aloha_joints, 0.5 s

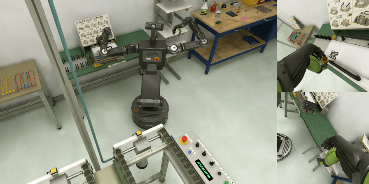R joints 129 79 -92 115 127 -83 -19, 337 -265 1172, 2 0 -100, 43 90 1, 46, tips 15 16 124, 21 78 125, 4 78 125, -13 78 122, -28 80 109. L joints 81 127 -56 126 73 -103 78, 169 585 1110, 0 -1 -100, -9 -100 1, 22, tips 14 -27 124, 21 -65 125, 4 -62 125, -13 -58 121, -27 -60 109. Torso joints 412. Base. Camera -1790 -13 2442, 68 6 -73, 8 -100 -1
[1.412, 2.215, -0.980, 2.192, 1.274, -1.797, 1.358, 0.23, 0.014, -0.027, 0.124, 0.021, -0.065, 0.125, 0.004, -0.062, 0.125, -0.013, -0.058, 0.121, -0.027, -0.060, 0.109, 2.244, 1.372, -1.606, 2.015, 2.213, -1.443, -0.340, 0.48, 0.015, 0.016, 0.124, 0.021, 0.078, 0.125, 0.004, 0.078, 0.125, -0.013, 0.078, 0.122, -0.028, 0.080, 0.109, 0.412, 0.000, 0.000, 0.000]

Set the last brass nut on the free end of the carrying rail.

[1.456, 2.332, -1.255, 2.089, 1.139, -1.555, 1.284, 0.08, 0.016, -0.038, 0.122, 0.021, -0.057, 0.123, 0.004, -0.060, 0.124, -0.013, -0.058, 0.121, -0.027, -0.060, 0.109, 2.243, 1.373, -1.607, 2.015, 2.213, -1.443, -0.341, 0.49, 0.014, 0.016, 0.125, 0.021, 0.077, 0.125, 0.004, 0.078, 0.125, -0.013, 0.078, 0.121, -0.028, 0.080, 0.109, 0.412, 0.000, 0.000, 0.000]
